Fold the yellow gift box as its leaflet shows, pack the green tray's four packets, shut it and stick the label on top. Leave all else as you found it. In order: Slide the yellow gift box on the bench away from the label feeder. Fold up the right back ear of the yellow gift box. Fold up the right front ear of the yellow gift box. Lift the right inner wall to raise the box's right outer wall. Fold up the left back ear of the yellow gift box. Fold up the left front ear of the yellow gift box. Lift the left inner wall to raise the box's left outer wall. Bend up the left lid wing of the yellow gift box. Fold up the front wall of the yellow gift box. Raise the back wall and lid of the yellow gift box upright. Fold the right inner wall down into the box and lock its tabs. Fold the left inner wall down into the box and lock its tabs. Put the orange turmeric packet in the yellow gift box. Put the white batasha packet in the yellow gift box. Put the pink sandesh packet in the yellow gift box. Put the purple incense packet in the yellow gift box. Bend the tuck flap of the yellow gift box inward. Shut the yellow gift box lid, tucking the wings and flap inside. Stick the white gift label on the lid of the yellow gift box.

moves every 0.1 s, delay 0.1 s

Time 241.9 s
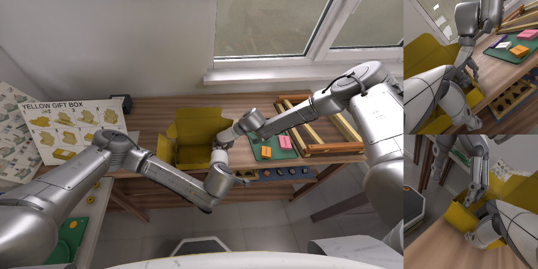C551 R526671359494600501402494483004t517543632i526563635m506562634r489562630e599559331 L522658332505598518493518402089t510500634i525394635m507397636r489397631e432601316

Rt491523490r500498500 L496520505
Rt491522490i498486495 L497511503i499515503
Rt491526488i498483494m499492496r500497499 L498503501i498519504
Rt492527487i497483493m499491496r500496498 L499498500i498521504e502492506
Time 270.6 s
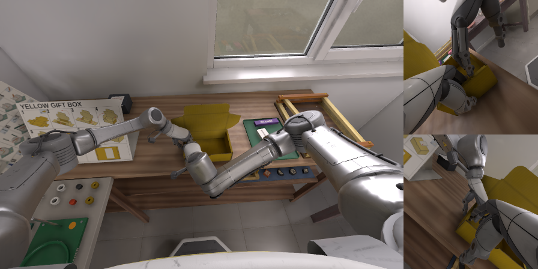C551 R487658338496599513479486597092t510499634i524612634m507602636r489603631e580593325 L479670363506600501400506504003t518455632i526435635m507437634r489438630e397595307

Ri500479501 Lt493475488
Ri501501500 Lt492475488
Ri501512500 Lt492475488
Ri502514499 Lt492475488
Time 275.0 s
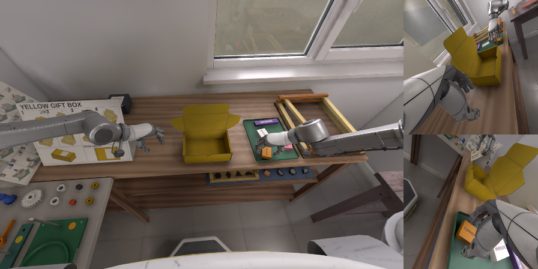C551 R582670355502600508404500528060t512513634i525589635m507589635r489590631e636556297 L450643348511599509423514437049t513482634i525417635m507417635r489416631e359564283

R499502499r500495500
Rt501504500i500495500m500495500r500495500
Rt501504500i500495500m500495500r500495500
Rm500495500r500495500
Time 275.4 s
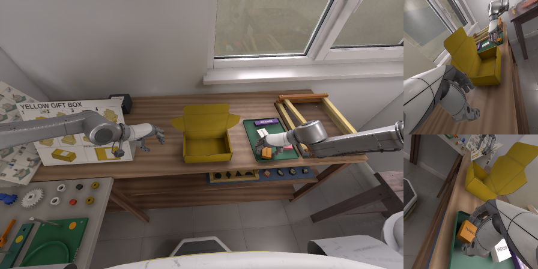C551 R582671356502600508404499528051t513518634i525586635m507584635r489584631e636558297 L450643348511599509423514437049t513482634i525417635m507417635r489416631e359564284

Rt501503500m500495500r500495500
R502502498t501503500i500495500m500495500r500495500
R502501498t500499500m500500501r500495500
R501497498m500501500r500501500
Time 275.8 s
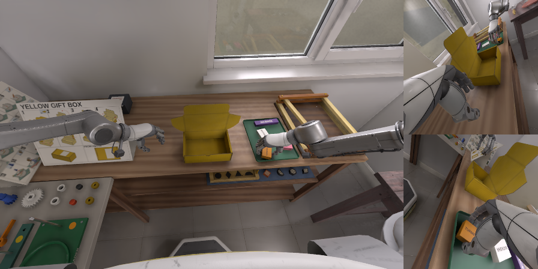C551 R582671356501600508404499528046t514520634i525584635m507578635r489578631e636558297 L450643348511599509423514437049t513482634i525417635m507417635r489416631e359564284

R501490498i500496500r500501500
R500473499i500496500
R497459500500502499500i500496500
R490460500500508500500i500496500
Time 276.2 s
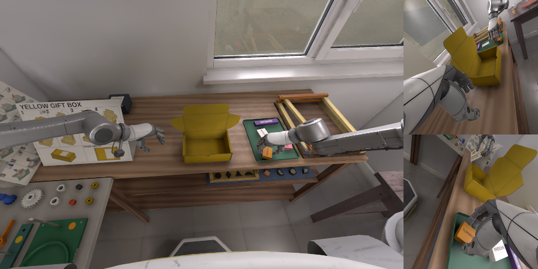C551 R582666355502600508404500528044t513519634i525579635m507579635r489578631e637553296 L450643348511599509423514437049t513482634i525417635m507417635r489416631e359564283

R483469501500513500500i500496500
R480480503500516500500i500496500
R478488504500518500500i500496500
R478493503500518500500i500496500
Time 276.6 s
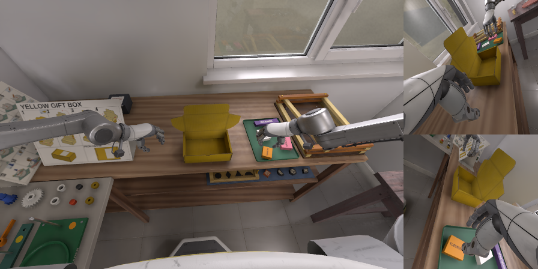C551 R576653357504600508410500544042t513519634i525574635m507579635r489578631e638543295 L450643348511599509423514437049t513482634i525417635m507417635r489416631e359564284

R477494502500518500500i500496500
R476495502500518500500i500496500
R475495502501518500500i500496500
R471496502501518500500i500496500
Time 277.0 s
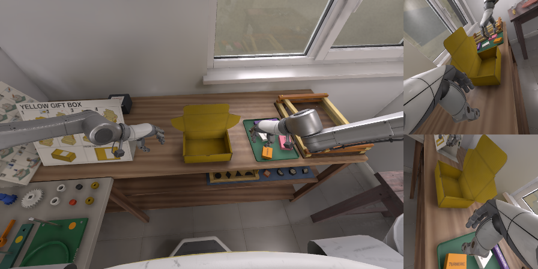C551 R566650358506600506426501567039t513519634i525569635m507579635r489578631e636545297 L450643348511599509423514437049t513482634i525417635m507417635r489416631e359564283

R467497502500518500500i500496500
R462497502500517500500i500496500e476514529
R456498501501517500500i500496500e469515533
R452499501501515499500i500496500e465518534
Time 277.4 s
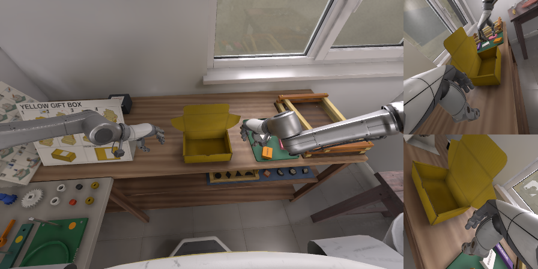C551 R550648360507600504450500587036t513519634i525563635m507579635r489578631e627551309 L450642348511599509423514437049t513482634i525417635m507417635r489416631e359563283

R451500500500513499500i500495500e460519534
R450501498500511500500i500495500e457519532
R449500499501510500500i500495500e454517530
R450500499501510500500t501506500i500499499m500498500r500499500e451518527
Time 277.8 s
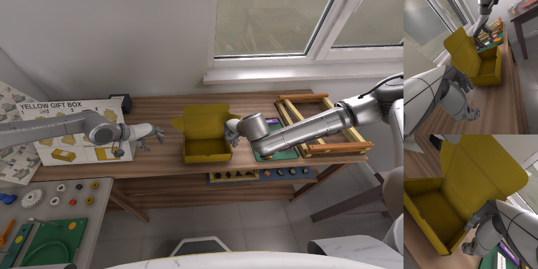C551 R531649360508600502466501594034t513519634i525558635m507579635r489578631e614558320 L450642348511599509423514437049t513482634i525417635m507417635r489416631e359563283

R450500499501510500500t500503500i500499500r500498500e449517524
R451501499500510500500t501505500i500499500m500495500r500495500e447515521
R451501498500510500500t501505500m500495500r500495500
R451500499501510500500t501505500m500495500r500495500
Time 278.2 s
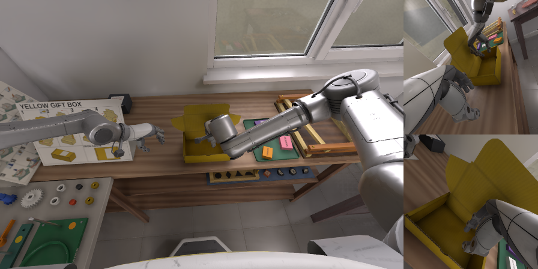C551 R509650360508600501481501598028t514523634i525556635m507577635r489576631e592565330 L450642348511599509423514437049t513482634i525417635m507417635r489416631e360563283

R454501499501509500500t501505500m500495500r500495500e449514509
R472500498500506500500t501505500m500495500r500495500e466506505
R491499498t501504500m500495500r500495500
Rt501505500m500495500r500495500
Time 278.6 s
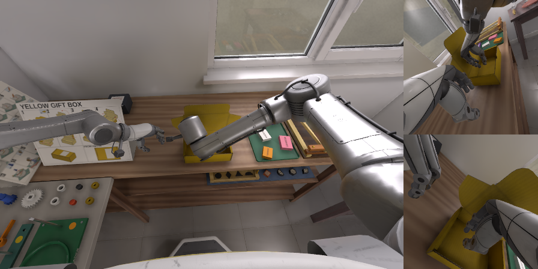C551 R491651360509600500494501600017t515529634i525555635m506570635r489569631e573570335 L450643348511599509423514437049t513482634i525417635m507417635r489416631e360563283

Rt501504500m500495500r500495500
Rt501504500m500495499r500495500
Rt501504500m500494499r500495500
Rt501504500m500495500r500495500
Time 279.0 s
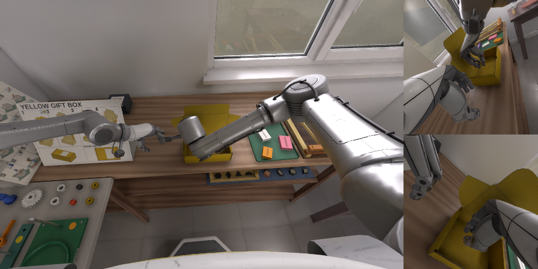C551 R491651360509600500494501600008t516534634i525555635m506563635r489563632e572570335 L450643348511599509423514437049t513482634i525417635m507417635r489416631e360564283

Rt501504500m500496500r500494500
Rt501504500m500496500
R504496499501499500500t500498500i500511500m500506500r500508500
R508491499501497500500t499493500i500514500m500511500r500509500
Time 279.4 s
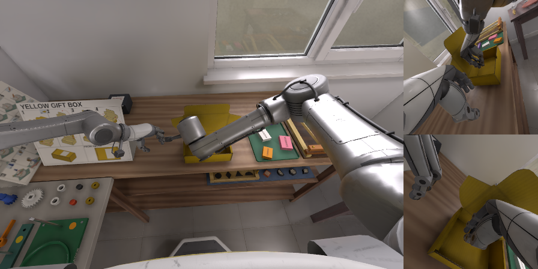C551 R491651360509600500494501600000t517539634i525555635m506557635r489556632e573570335 L450643348511599509423514437049t513482634i525417635m507417635r489416631e360564283

R512491499500496500500t498490500i500515500m500514500r500512500
R516494499500495500500t498489500i500512500m500512500r500509499
R520497498500493500500t498489500i500511500m500511500r500510500
R524498498500492500500t498489500i500511500m500511500r500511500
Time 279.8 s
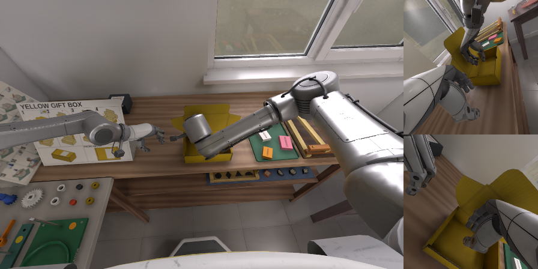C551 R495648360509600501488500599026t515530634i525571635m507572635r489569631e579568334 L450643348511599509423514437049t513482634i525417635m507417635r489416631e360564283

R530499498500489500500t498489500i500511500m500511500r500513500e535489492
R538500497499486500500t499492500i500508500m500508500r500512500e543485488
R545500497499484500500e551484482
R550500496500483500500e552484477
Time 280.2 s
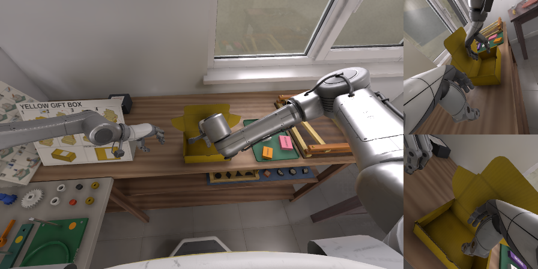C551 R508647359509600503472500596052t513517634i525585635m507585635r489584631e594563330 L450643348511599509423514437049t513482634i525417635m507417635r489416631e360564283

R552499496500482501500e552483472
R552499497499482501500e548481470
R552500497499482500500e543480469
R551500497500482500500e538480469
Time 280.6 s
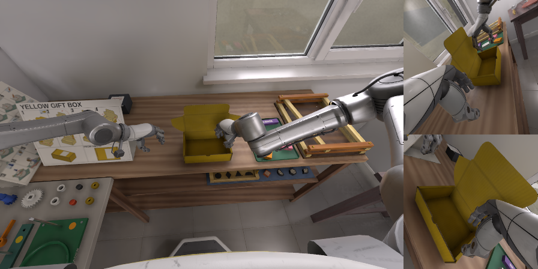C551 R529648358508600505447500585055t513515634i525586635m507587635r489587631e616555318 L450643348511599509423514437049t513482634i525417635m507417635r489416631e359564283

R551500497500482501500
R551499497499482500500
R552499498499482500500
R551499498500482500500
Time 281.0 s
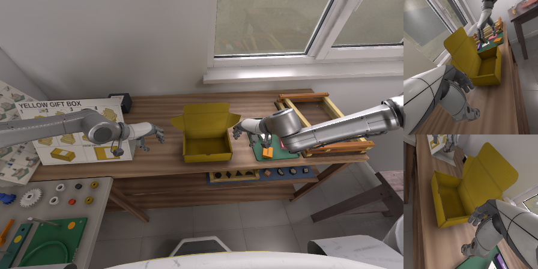C551 R551646356506600507426500567055t513515634i525586635m507587635r489587631e631545304 L450641348511599509423514437049t513482634i525417635m507417635r489416631e359563283

R548499498500483500500
R543500498499484500500
R536501498499487500500
R527501499500491500500
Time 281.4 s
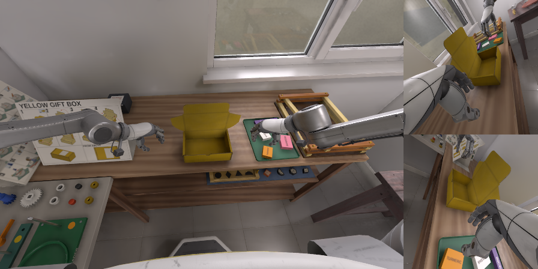C551 R572647356504600508411500545055t513515634i525586635m507587635r489587631e637537295 L450641348511599509423514437049t513482634i525417635m507417635r489416631e359563283

R520504499500493500500
R518508499499494499500
R513514499499495499500
R506521499
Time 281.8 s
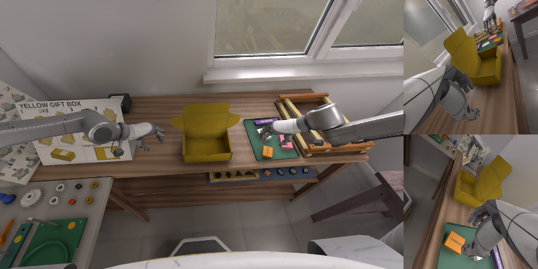C551 R582649355503600508406500534055t513515634i525586635m507587635r489587631e638536294 L450641348511599509423514437049t513482634i525417635m507417635r489416631e359563283

R501520499
R500509499
R499501499501500500500
hold
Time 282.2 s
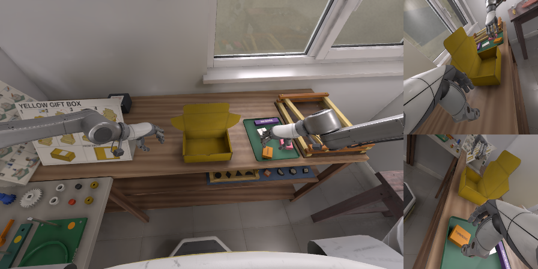C551 R584656355503600508405500532055t513515634i525586635m507587635r489587631e637541295 L450641348511599509423514437049t513482634i525417635m507417635r489416631e359563283

hold
R499514499500501500500t500499500i500502500m500501500r500501500
R498529499
R497529498500501500500t500499500i500501500
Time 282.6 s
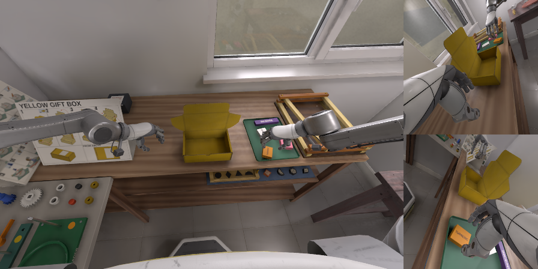C551 R584658355503600508405500532056t513515634i525587635m507587635r489588631e638544296 L450641348511599509423514437049t513482634i525417635m507417635r489416631e359563283

R498521499t500499500
R499514498
R499510498t500502500i500498500m500499500r500498500
R498505499t501505500i500495500m500495500r500495500
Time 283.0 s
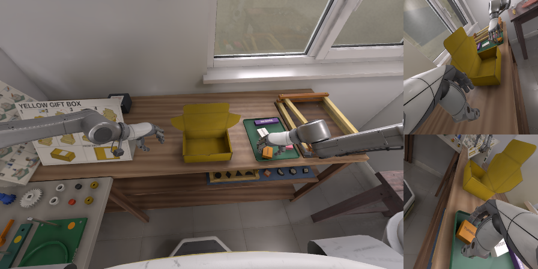C551 R583669355503600508406500533058t513514634i525588635m507588635r489588631e637553296 L450641348511599509423514437049t513482634i525417635m507417635r489416631e359563283

R499502499i500495500r500495500
Rt501504500i500495500m500495500r500495500
Rt501504500m500496500r500495500
Ri500496500m500496500r500495500
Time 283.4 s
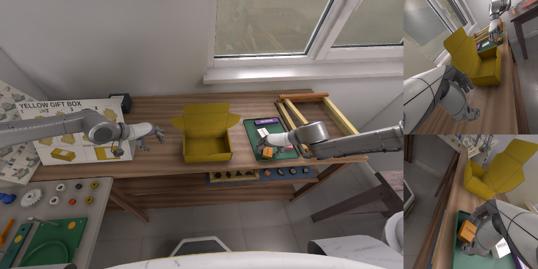C551 R583670355502600508406499533049t513519634i525585635m507583635r489583631e637555297 L450641348511599509423514437049t513482634i525417635m507417635r489416631e359563283

Rt501504500i500495500m500496500r500495500
Rt500499500m500496500r500495500
Rm500501500r500501500
Rr500501500
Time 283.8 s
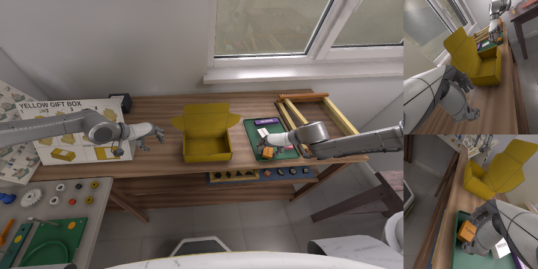C551 R582670355502600508406499533045t514520634i525583635m506579635r489578632e637555297 L450642348511599509423514437049t513482634i525417635m507417635r489416631e359563283

Ri500496500
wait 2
R502501498i500495500
R502499498
Ri500495500
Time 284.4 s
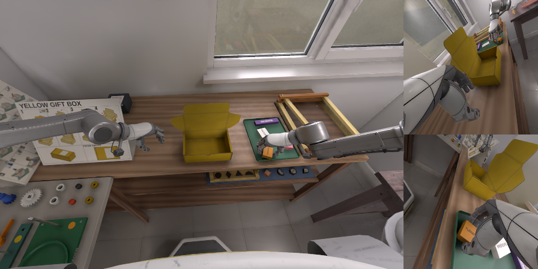C551 R583670355502600508406499533046t513519634i525582635m507580635r489579632e637555297 L450641348511599509423514437049t513482634i525417635m507417635r489416631e359563283

R500498499i500495500
R500498499
Rt500503500i500500499r500499500
Rt501509499i500499500m500498500
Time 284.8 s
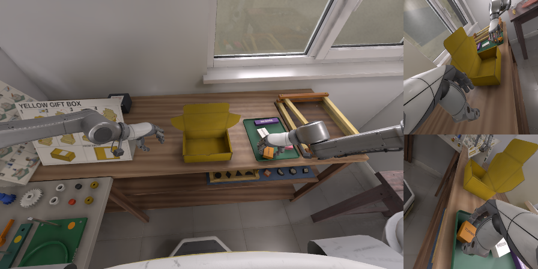C551 R583670355503600508406500533044t513518634i525577636m507580635r489579632e637554296 L450641348511599509423514437049t513482634i525417635m507417635r489416631e359563283

Rt501514498i500496499m500497499r500498499
Rt501513498i499493499m500497499r500497499
Rt501512498i499491498m500496499
Rt501512498r500498500
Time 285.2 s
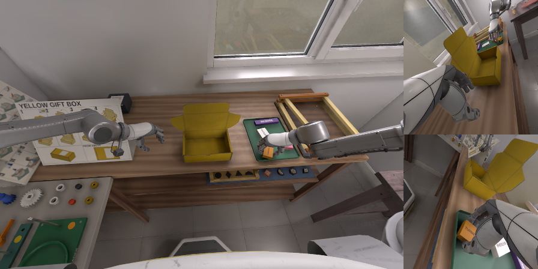C551 R583670355503600508406500533041t514522634i525579635m507579635r489578631e637554297 L450641348511599509423514437049t513482634i525417635m507417635r489416631e359563283

Rt500512498
Rt500513498
Rt500513498r500497499
Rt500513498
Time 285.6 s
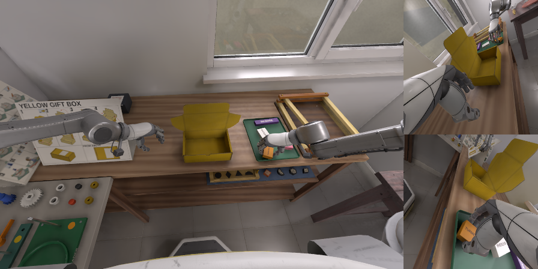C551 R583670355503600508406500533040t514522634i525578635m507578635r489578631e637554297 L450641348511599509423514437049t513482634i525417635m507417635r489416631e359563283

R499498499t500513498
Rt500513498r500498500
Rt500513498r500499500
Rt500513498
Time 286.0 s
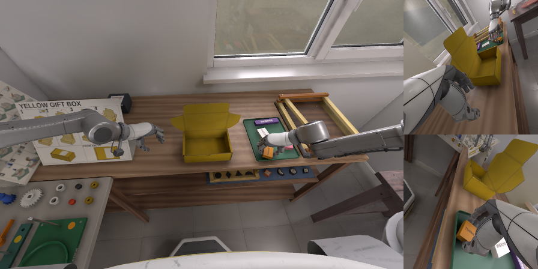C551 R583669355503600508406500533040t514521634i525578635m507578635r489577631e637554297 L450641348511599509423514437049t513482634i525417635m507417635r489416631e359563283

Rt500513498r500498500
R500497499t500513498
R500493499t500513498
R499482499t500513498r500497499
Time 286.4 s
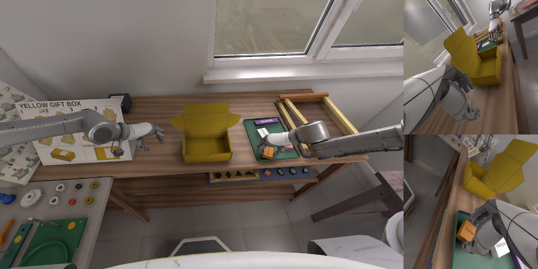C551 R583669355503600508406500533040t514522634i525578635m507578635r489578632e637554297 L450641348511599509423514437049t513482634i525417635m507417635r489416631e359563283

R499466499500501500500t500513498
R494460499500505500500t500513498
R486466501500510500500t500513498r500498500
R480477502500514500500t500513498
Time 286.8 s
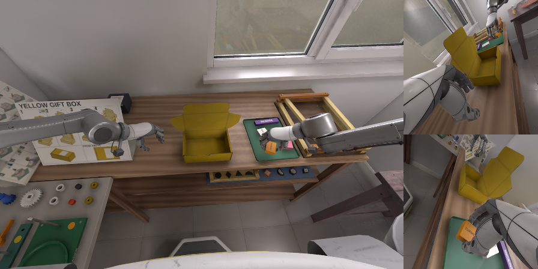C551 R582657355503600508407500536040t514521634i525578635m507578635r489577631e638544295 L450641348511599509423514437049t513482634i525417635m507417635r489416631e359563283

R478486504500517500500t500513497
R477491504500518500500t500513497
R477494503500518500500t500513498
R476495503500517500500t500513498
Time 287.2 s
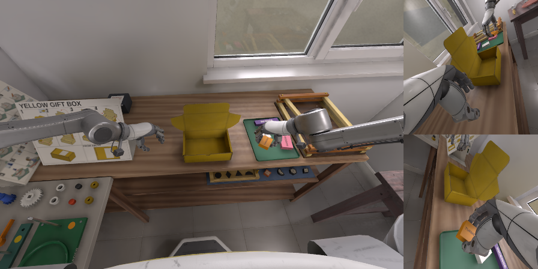C551 R573650357505600507418500558040t514521634i525578635m507578635r489577632e639543294 L450641348511599509423514437049t513482634i525417635m507417635r489416631e359563283

R474495503501517500500t499513498
R470495503501517500500t499513498
R467496502501518500500t499513498
R462497502500518500500t499513498
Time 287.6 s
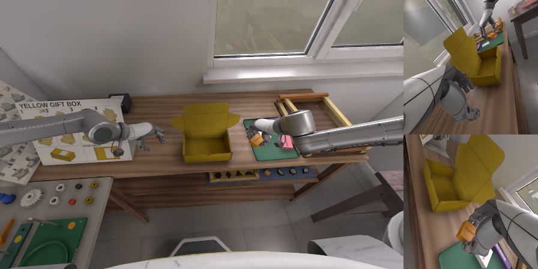C551 R561648359507600505436500577040t514521634i525578635m507578635r489577632e637550297 L450641348511599509423514437049t513482634i525417635m507417635r489416631e359563283

R457498502500517500500t499513497e473520531
R453499501501515500500t499513497e467520534
R451499500501513499500t499513498
R450500499500511499500t499513498
